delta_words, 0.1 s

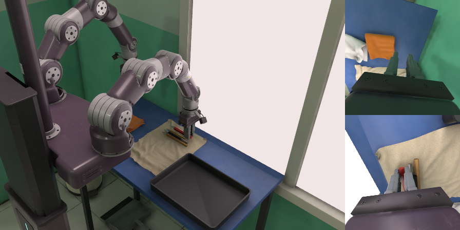R 89 1006 1276, 0 100 0, -69 0 -73, 15. L -175 878 1492, 4 100 6, 68 -7 73, 25. Base. Camera 1041, 1 58 82, 100 -1 0

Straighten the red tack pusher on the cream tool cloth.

R left 6 up 2 near 7 tipaway 0 close 8 B500500500
